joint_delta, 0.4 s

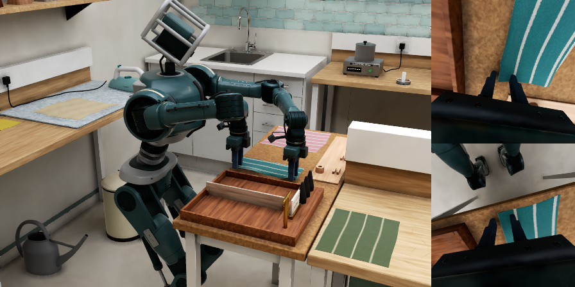R joints 105 10 -108 119 -83 70 -67, 291 13 901, -1 -1 -100, 13 99 -1, 30. L joints 89 7 -94 71 -89 86 -124, 509 -11 900, 0 0 -100, 13 99 0, 29. Torso joints 361. Base. Camera 797 -1597 1642, -32 87 -36, 94 35 0

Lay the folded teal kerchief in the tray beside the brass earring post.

R519510525504530519492500 L519499512500514520501501 B500500500
